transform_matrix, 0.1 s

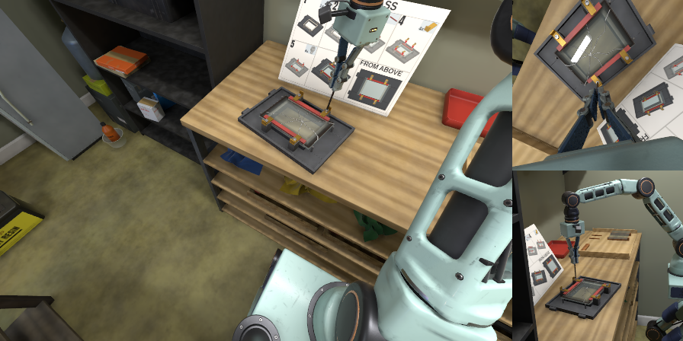R 539 236 1029, 0 -1 -100, 63 78 -1, 4. Base. Head 30 58. Camera -21 170 1393, 46 27 -85, 51 -86 0
matrix: -0.780 0.625 -0.003 0.539 0.625 0.780 -0.008 0.236 -0.002 -0.008 -1.000 1.029; gripper: 0.004
base: 0.000 0.000 0.000
head: 0.530 1.014

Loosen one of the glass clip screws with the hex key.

matrix: -0.786 0.618 -0.003 0.539 0.618 0.786 -0.008 0.236 -0.002 -0.008 -1.000 1.023; gripper: 0.000
